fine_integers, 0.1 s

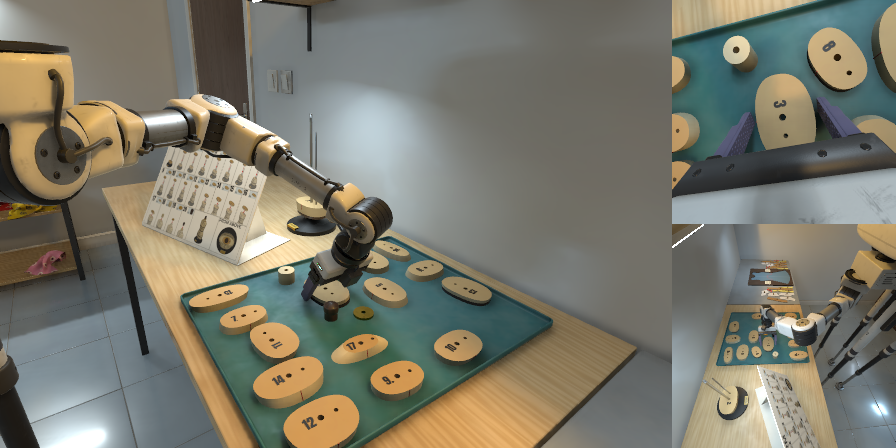R 673 52 20, -2 53 -85, 100 3 -1, 88. Base. Camera 280 -532 447, 54 76 -37, 82 -57 2
67270,5186,1979,-18668,-19267,-5315,8764,0,0,0

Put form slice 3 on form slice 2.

67342,5097,1981,-17015,-17560,-7275,8777,-23,11,3
